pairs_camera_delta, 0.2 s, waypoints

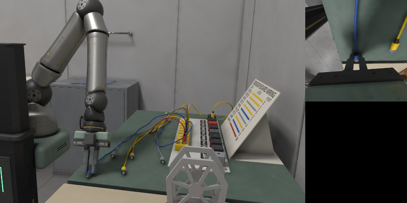R -201 219 854, -5 98 -21, 100 4 -5, 14. Base. Camera 413, 3 -98 -21

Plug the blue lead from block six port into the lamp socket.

position x=+0 y=+0 z=+0 rotation rx=+0.0 ry=+0.1 rz=+0.0 grip=-14 | base forward=-1 left=+0 turn_left=+0.0
